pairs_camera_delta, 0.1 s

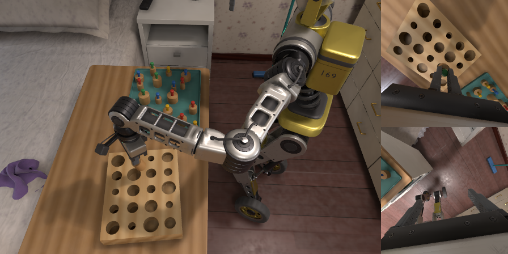R 205 -555 1247, 1 59 80, 46 -72 53, 110. L -170 94 850, -5 62 78, -54 -67 50, 14. Base. Camera 923, -1 -60 -80

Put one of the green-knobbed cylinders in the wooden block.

L: position x=-7 y=+0 z=+1 rotation rx=-0.7 ry=-0.7 rz=+0.8 grip=-14 | base forward=+0 left=+0 turn_left=+0.0
